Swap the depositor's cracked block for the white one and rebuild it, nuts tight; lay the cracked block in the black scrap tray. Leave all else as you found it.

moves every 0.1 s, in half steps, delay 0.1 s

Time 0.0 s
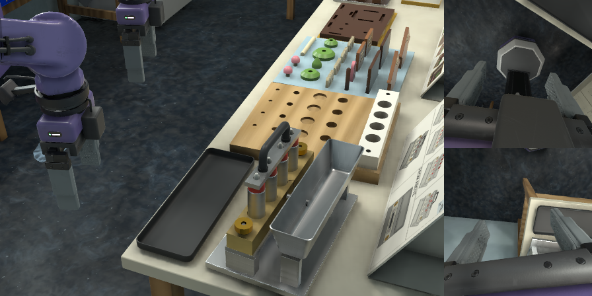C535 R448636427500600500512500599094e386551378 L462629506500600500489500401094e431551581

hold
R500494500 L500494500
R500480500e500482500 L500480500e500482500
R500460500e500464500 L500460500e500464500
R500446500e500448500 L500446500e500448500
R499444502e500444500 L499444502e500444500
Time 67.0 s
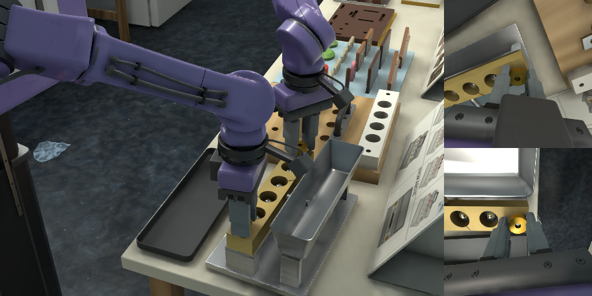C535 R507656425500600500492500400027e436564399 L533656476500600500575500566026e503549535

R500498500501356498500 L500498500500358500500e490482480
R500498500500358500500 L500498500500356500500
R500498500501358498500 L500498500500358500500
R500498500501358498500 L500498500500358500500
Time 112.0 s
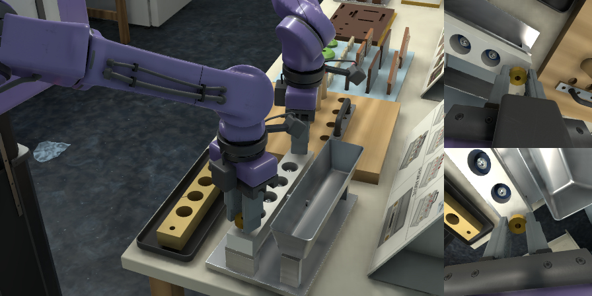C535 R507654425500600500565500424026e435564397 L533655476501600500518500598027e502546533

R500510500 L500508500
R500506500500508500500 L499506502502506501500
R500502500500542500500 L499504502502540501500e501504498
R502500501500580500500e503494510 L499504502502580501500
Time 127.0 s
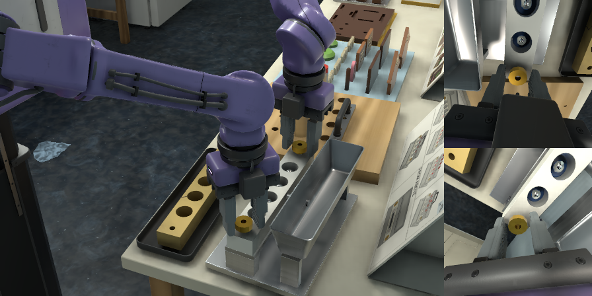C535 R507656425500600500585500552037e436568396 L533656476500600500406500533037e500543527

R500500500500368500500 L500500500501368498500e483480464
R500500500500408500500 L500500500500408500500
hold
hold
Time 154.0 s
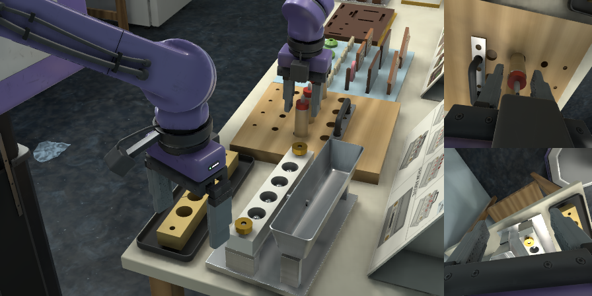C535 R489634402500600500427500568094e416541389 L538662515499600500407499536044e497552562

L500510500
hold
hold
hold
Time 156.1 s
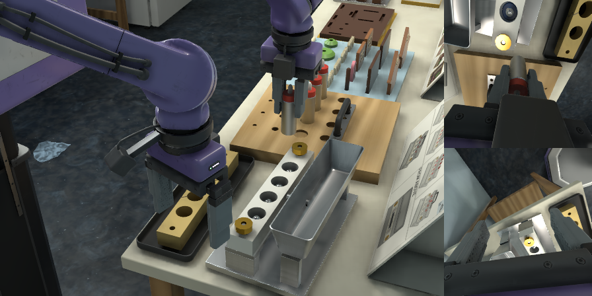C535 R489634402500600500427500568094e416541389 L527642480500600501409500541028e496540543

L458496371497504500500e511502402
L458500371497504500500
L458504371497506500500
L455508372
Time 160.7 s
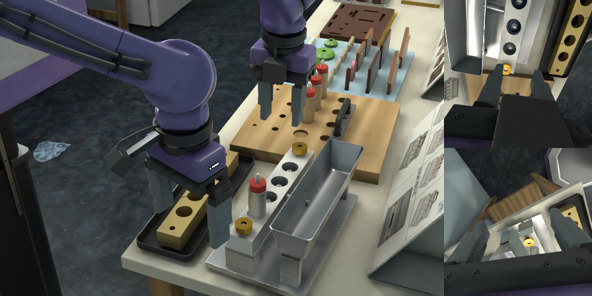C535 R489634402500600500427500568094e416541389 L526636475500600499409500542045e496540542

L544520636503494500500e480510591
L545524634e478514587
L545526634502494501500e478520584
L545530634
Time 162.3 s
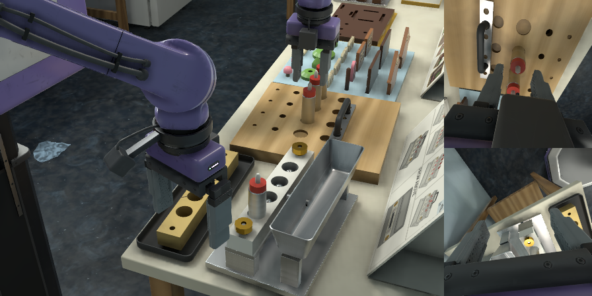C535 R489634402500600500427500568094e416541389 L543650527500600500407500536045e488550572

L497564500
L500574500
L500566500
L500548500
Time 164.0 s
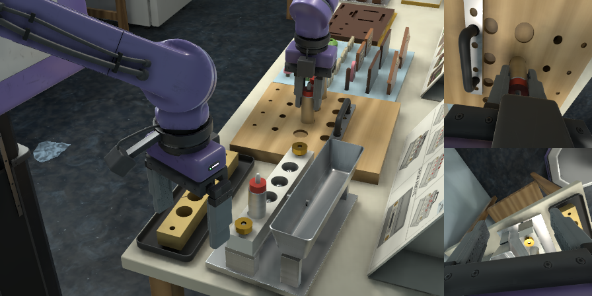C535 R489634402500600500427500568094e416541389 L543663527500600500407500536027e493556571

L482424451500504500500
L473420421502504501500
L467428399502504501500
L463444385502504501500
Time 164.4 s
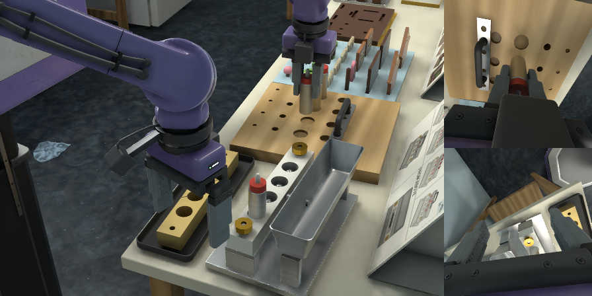C535 R489634402500600500427500568094e416541389 L540650516500600500407500538027e492549567

L461456378500506500500
L460466375
L458472371497506500500
L458478371
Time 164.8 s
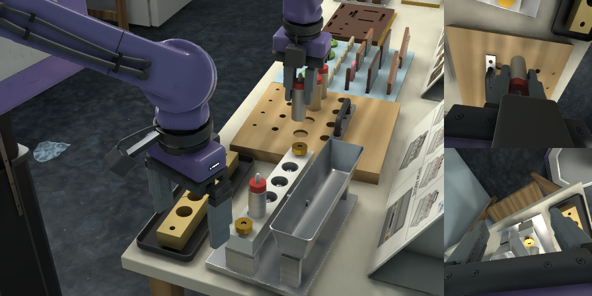C535 R489634402500600500427500568094e416541389 L533644496500600501409500540027e495544555

L457482370497506500500
L460486370e516488401
L460490370498506499500
L458496368
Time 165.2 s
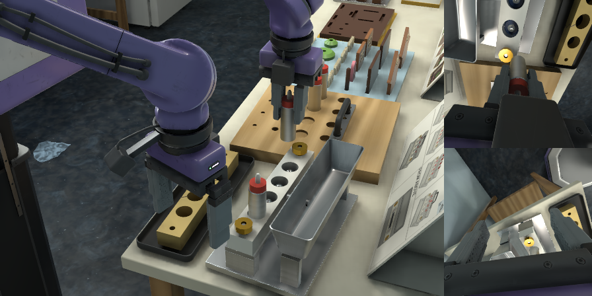C535 R489634402500600500427500568094e416541389 L527641474500600501410500543027e498542539

L457500370497504500500
L460508375497504500500
L466516385
L475524412
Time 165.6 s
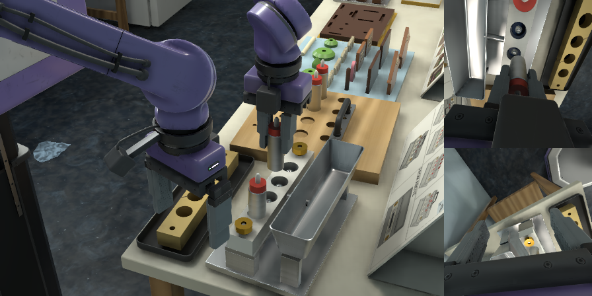C535 R489634402500600500427500568094e416541389 L520642453500600501411500545027e500544521

L484526442
L492518474
L497510490
hold
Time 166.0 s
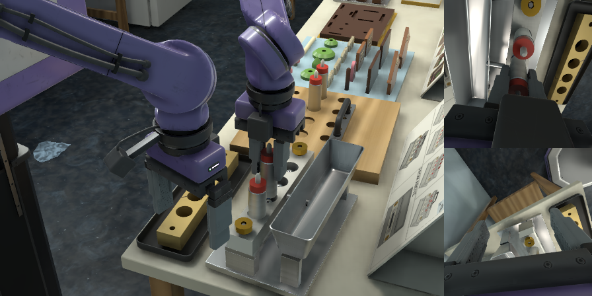C535 R489634402500600500427500568094e416541389 L518646445500600500411500545027e500547515

hold
L500498500
hold
L502500501
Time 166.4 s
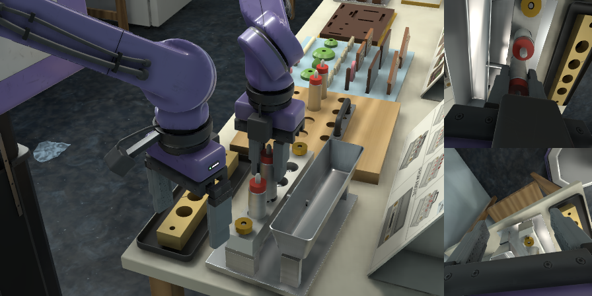C535 R489634402500600500427500568094e416541389 L517646445500600500411500545027e500547515

L500504503
L500508503
L499512502
L500512500
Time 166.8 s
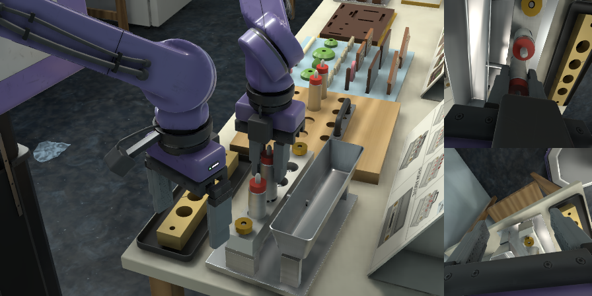C535 R489634402500600500427500568094e416541389 L518647445500600500411500545027e500548514

L500514500
L500512500
L500514500
L500512500
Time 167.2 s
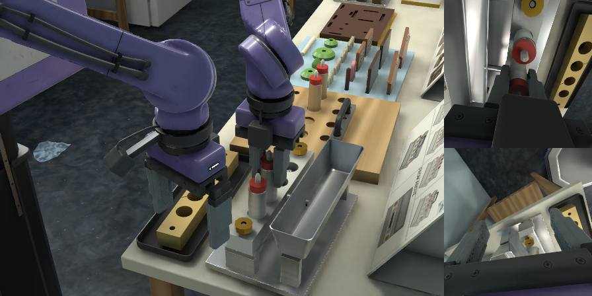C535 R489634402500600500427500568094e416541389 L518650445500600500411500546027e501549514

L500514500
L498514499
L498512499
hold
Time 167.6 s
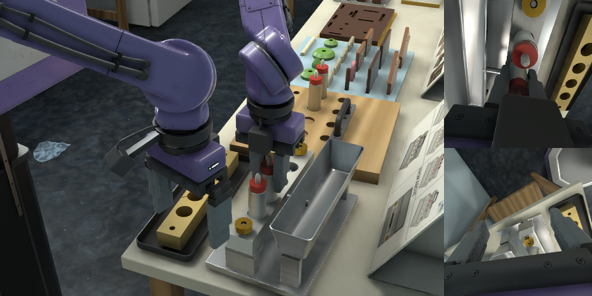C535 R489634402500600500427500568094e416541389 L518653445500600500411500545027e501550513

L500502500
hold
hold
L499502502500502500517
hold
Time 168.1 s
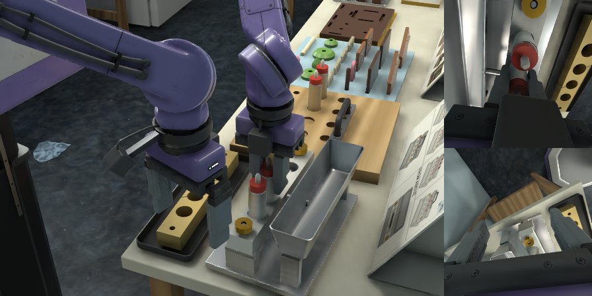C535 R489634402500600500427500568094e416541389 L518653445500600500411500546033e501550513

hold
L500500500
L500496500
L500482500
L502462501
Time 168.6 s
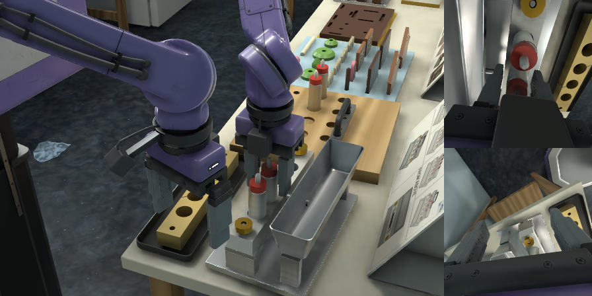C535 R489634402500600500427500568094e416541389 L518653445500600500411500546044e501550513

L502436507500498500500
L507420523e482456536
L517422556500496500500
L530438592502496501500
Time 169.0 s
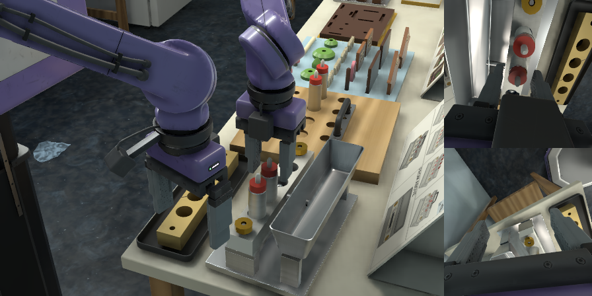C535 R489634402500600500427500568094e416541389 L518642447500600500411501545044e499544519

L538462621502496501500
L544480633502496501500
L546496637502496501500
L546504637502496501500
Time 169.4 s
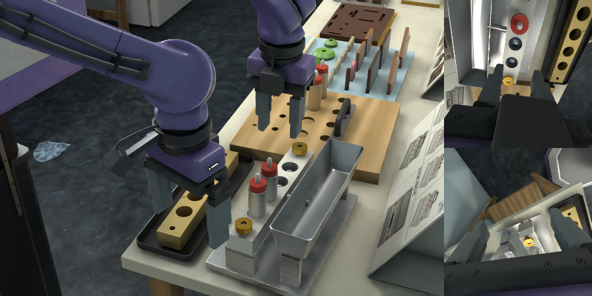C535 R489634402500600500427500568094e416541389 L524636467500600499410501543044e497541538

L543510637502494501500
L543512637e477510598
L544516638503494500500
L546520637
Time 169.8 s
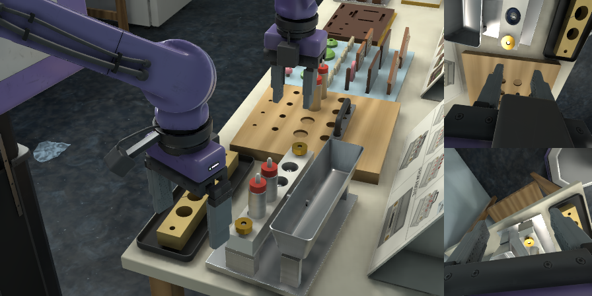C535 R489634402500600500427500568094e416541389 L532637489500600499409500541044e494543556

L546524637503496500500
L546528637501496498500
L546530637501494498500
L544532636
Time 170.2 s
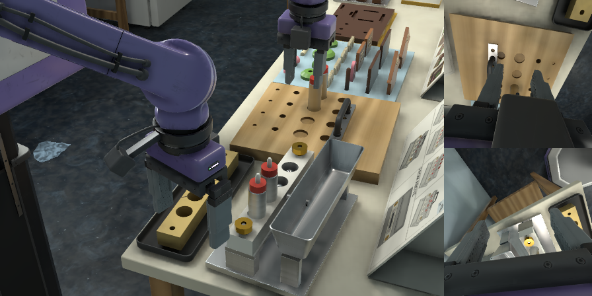C535 R489634402500600500427500568094e416541389 L539641512500600499408500539044e489548570

L542534632503496500500e479516540
L538536621e488500516
L532534596e496488495
L522528566503498500500e502486484
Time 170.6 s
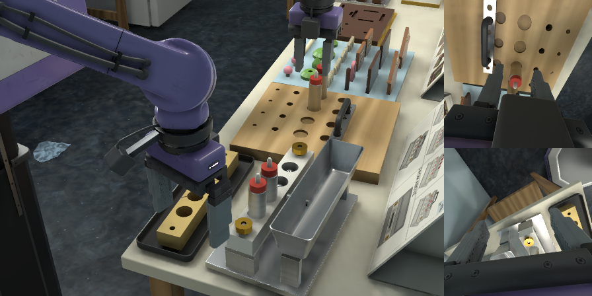C535 R489634402500600500427500568094e416541389 L546646534500600499407500537044e486549575

L511516534
hold
hold
hold
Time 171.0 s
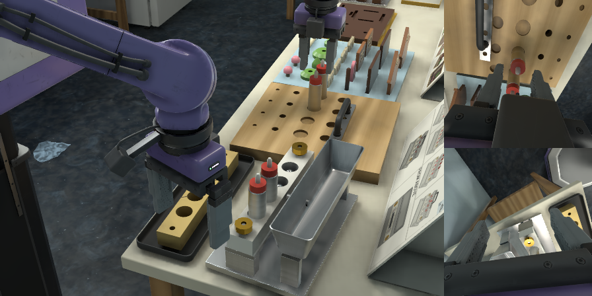C535 R489634402500600500427500568094e416541389 L548649540500600500407500536044e486548573

L500500500
L500506500
L500522500e511500489
L500542500e520504480
L500562500
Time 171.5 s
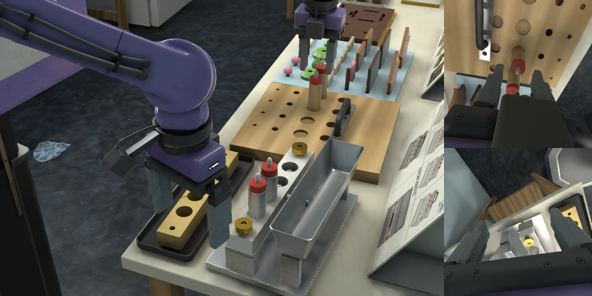C535 R489634402500600500427500568094e416541389 L548651540500600500407500536044e488548572

L500574500
L500564500
L500546500
L500524500
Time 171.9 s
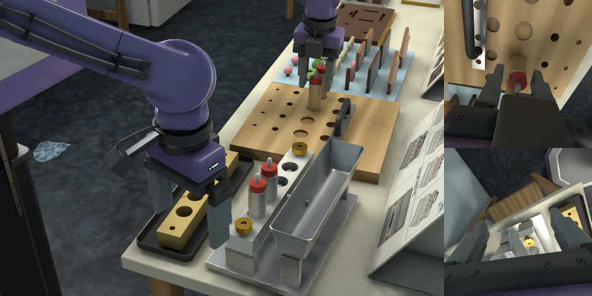C535 R489634402500600500427500568094e416541389 L548662540500600500407500536044e492553570

hold
hold
hold
L500500500500500500460
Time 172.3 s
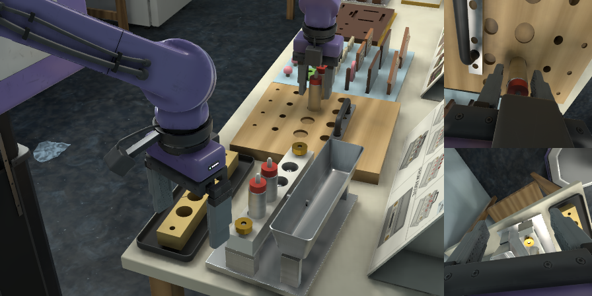C535 R489634402500600500427500568094e416541389 L548665540500600500407500536044e493554570

L500500500500500500460
L500500500500500500473
hold
L500496500
L498484499
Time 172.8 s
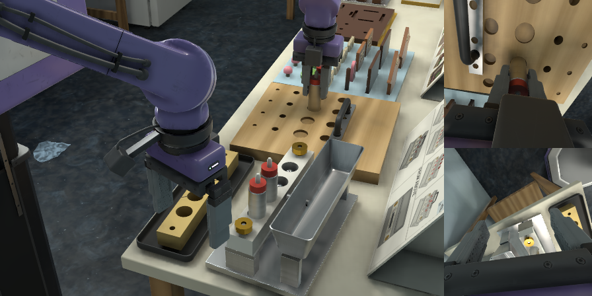C535 R489634402500600500427500568094e416541389 L548665540500600500407500536028e493554570

L496464495
L491438473500502500500
L482422445500504500500
L472420415
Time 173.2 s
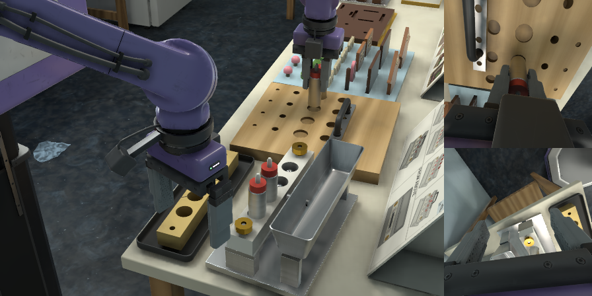C535 R489634402500600500427500568094e416541389 L547656536500600500407500537028e490549570

L467432393500504500500
L462446379500506500500e505460448
L461458374e511466440
L460466372499506502500
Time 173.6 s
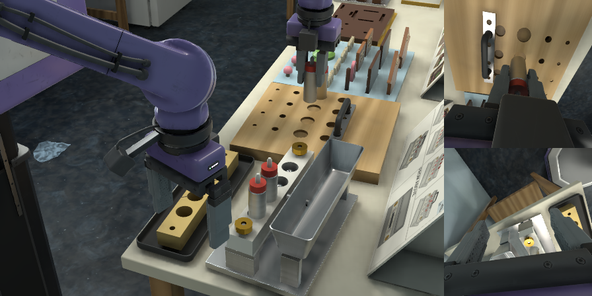C535 R489634402500600500427500568094e416541389 L541646517501600501408500540028e490542562

L460472370499504502500
L458478368499506502500
L458482366
L458488366498504499500
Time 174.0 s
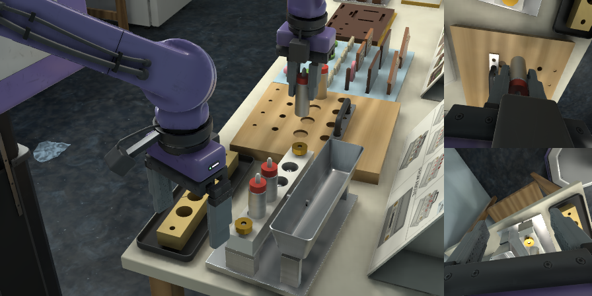C535 R489634402500600500427500568094e416541389 L535642495500600501409500542028e493539550

L459492367498504499500
L459496367497506500500e512498403
L461500368e512504400
L460510372499504502500
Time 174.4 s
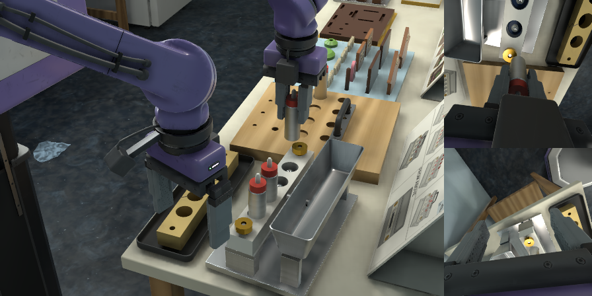C535 R489634402500600500427500568094e416541389 L528641473500600501410500545028e496538533

L464518383
L472524412498502499500
L483526444
L492518474
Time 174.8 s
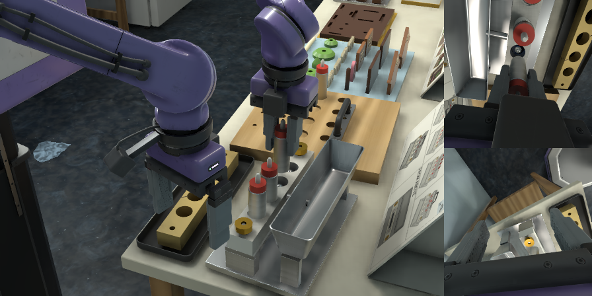C535 R489634402500600500427500568094e416541389 L523645456500600501411500546028e497541520

hold
hold
hold
hold
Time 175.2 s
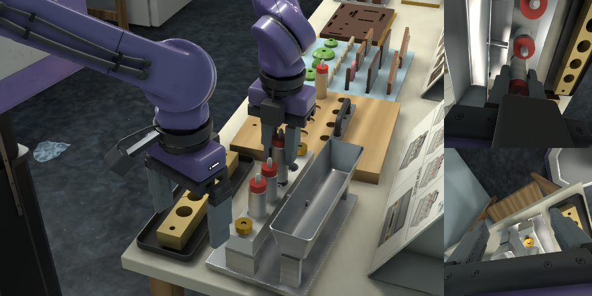C535 R489634402500600500427500568094e416541389 L523646455500600500411500546028e498542519

hold
L500502500
L500504500
L500508500
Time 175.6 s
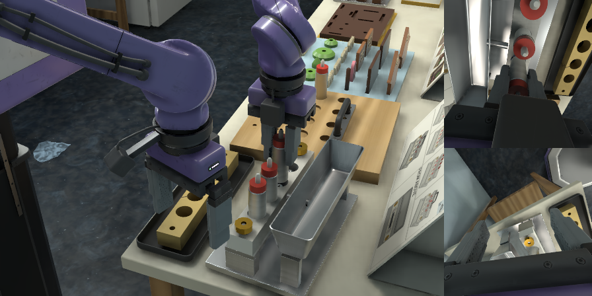C535 R489634402500600500427500568094e416541389 L523646455500600500411500546028e498542518

L500510500
L498514499
L498514499
L500514500
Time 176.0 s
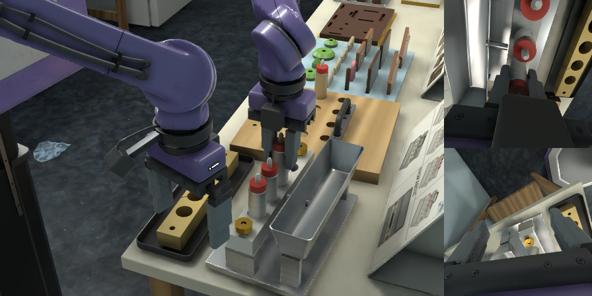C535 R489634402500600500427500568094e416541389 L523649455500600500411500546028e498543518

L499512502
L499512502
L499514502
L500514500
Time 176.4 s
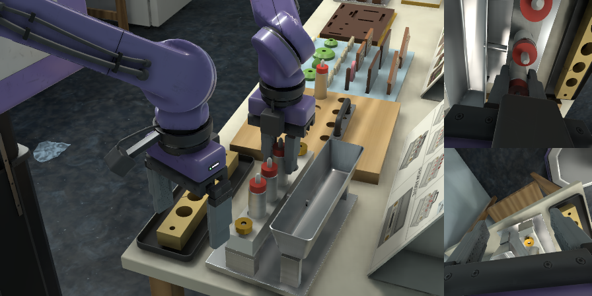C535 R489634402500600500427500568094e416541389 L523651455501600500411500546028e499544517

L500512500
L500508500
hold
hold
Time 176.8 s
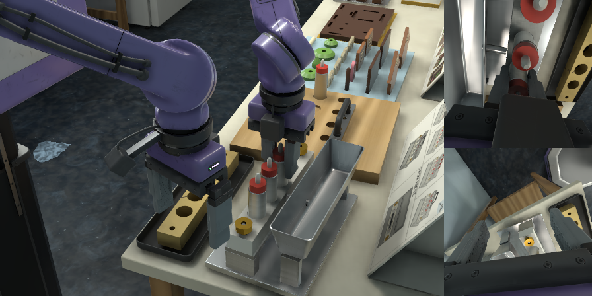C535 R489634402500600500427500568094e416541389 L523653455501600500411500546028e499545516

L500500500500500500517
hold
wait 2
L498496499
L498484499
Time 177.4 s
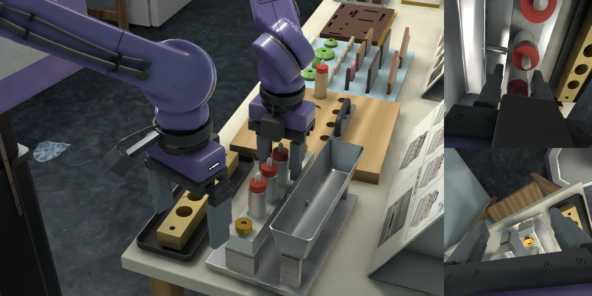C535 R489634402500600500427500568094e416541389 L523653455500600500411500546045e499545516

L499466502
L504438511
L508418526500498500500
L517414556
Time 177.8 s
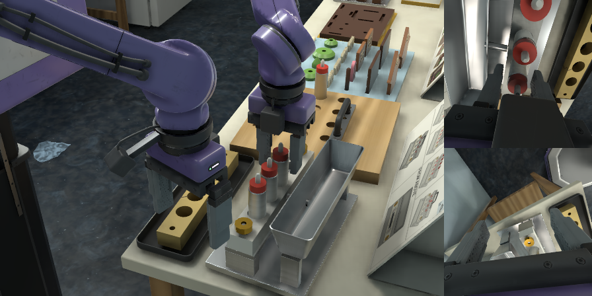C535 R489634402500600500427500568094e416541389 L523646456501600500411501546045e497541521

L526426586502496501500
L534448610502496501500e478472597
L539466622502496501500e478482597
L540482628502496501500e478490597
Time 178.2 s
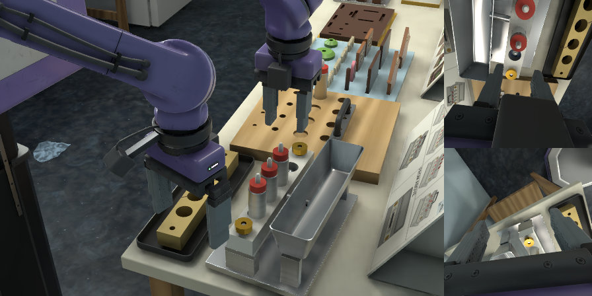C535 R489634402500600500427500568094e416541389 L527634470501600500410501544045e494536536

L540492628502496501500e480498594
L539500629502496501500e480506591
L540506630502496501500e478510584
L540510630
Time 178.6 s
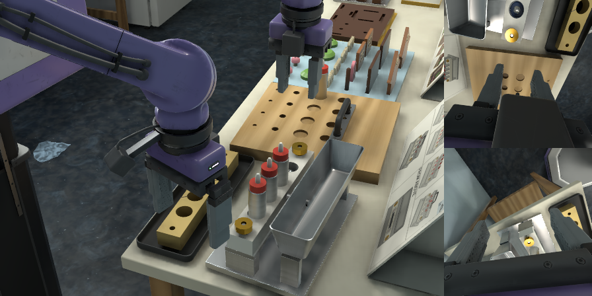C535 R489634402500600500427500568094e416541389 L534633491500600499409500542045e490536552

L540514630503496500500
L540520628501496498500
L542524629501496498500
L540526628503496500500
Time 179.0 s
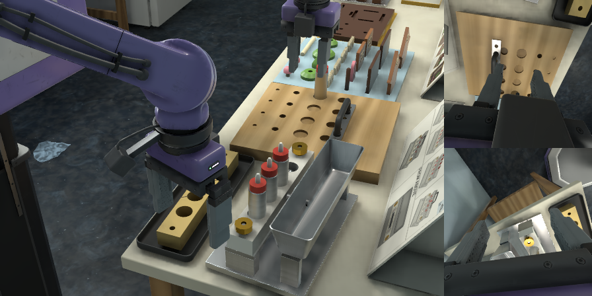C535 R489634402500600500427500568094e416541389 L540635513500600499408500540045e486540565

L540530628503496500500e486516540
L539534626503496500500e492504517
L540538625503496500500e500494497
L538542618503496500500e509494482
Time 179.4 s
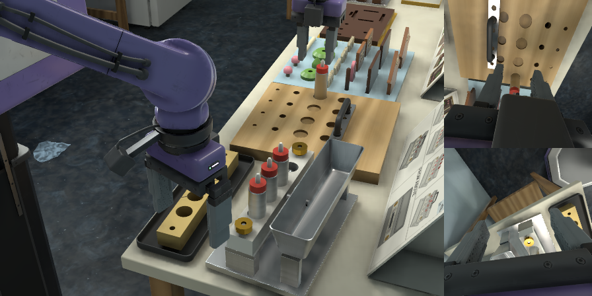C535 R489634402500600500427500568094e416541389 L547640534500600499407500538045e484542569

L533544607e517500478
L525542578e518508486
L516534551501498498500e515512494
L507522523
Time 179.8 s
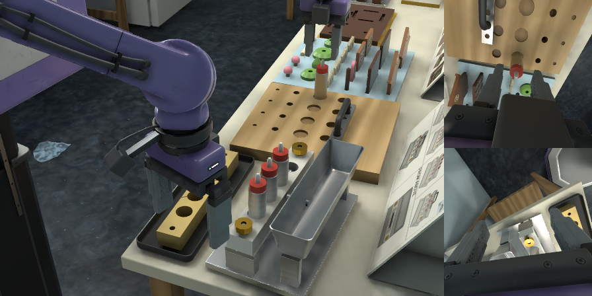C535 R489634402500600500427500568094e416541389 L552647551500600500407500537045e487543567

hold
hold
hold
hold
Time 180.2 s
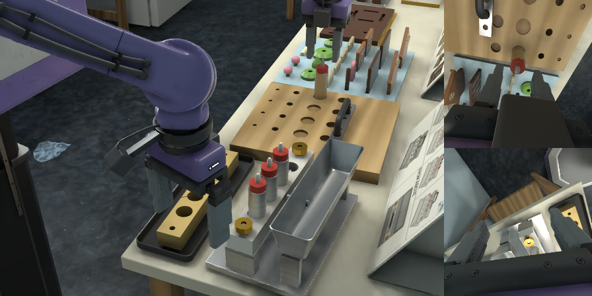C535 R489634402500600500427500568094e416541389 L553649552500600500407500536045e487543567

L500504500
L500518500
L500538500
L500562500
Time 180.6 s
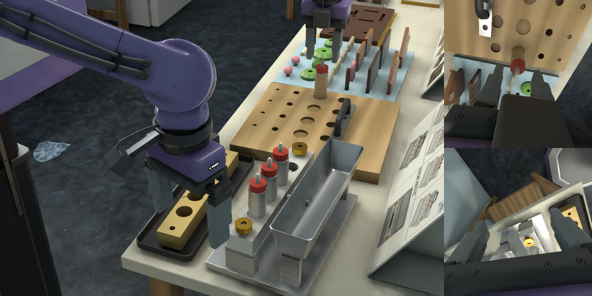C535 R489634402500600500427500568094e416541389 L553651553500600500407500536045e489545567

L500576500
L500568500
L500548500
L498524499
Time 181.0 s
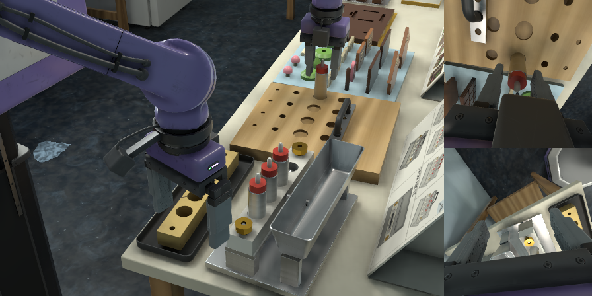C535 R489634402500600500427500568094e416541389 L553662553500600500407500536045e493551567

L498510499
hold
hold
hold
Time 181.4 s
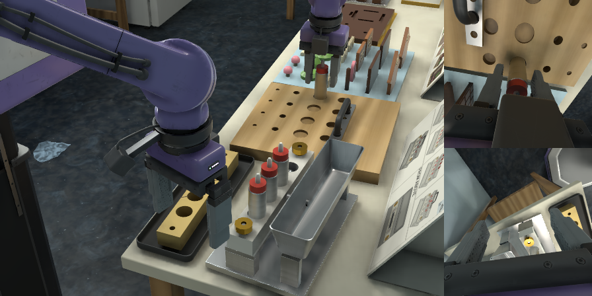C535 R489634402500600500427500568094e416541389 L553664552500600500407500536045e493552568

L500500500500500500460
L500500500500500500460
L500498500500500500461
hold
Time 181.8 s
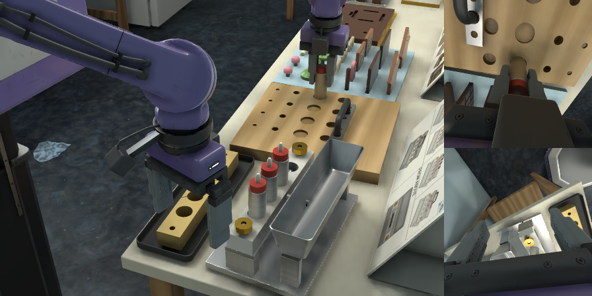C535 R489634402500600500427500568094e416541389 L553665552500600500407500536028e493552567

L500492500
L498478499
L494456488500502500500
L489430469
L483418441500504500500
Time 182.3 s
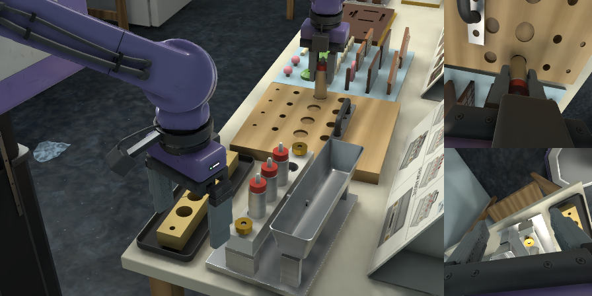C535 R489634402500600500427500568094e416541389 L553661552500600500407500536028e491548567

L474416416
L469428397500504500500e480444457
L466438387499504502500e485450451
L465450382499506502500
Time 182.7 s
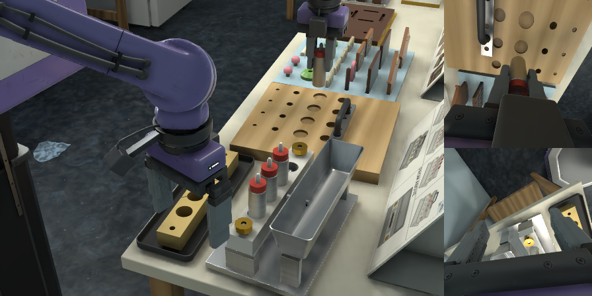C535 R489634402500600500427500568094e416541389 L549647538501600500407501538028e487538561

L465456379
L463464378500504500500
L462468377500504500500
L461472374500504500500
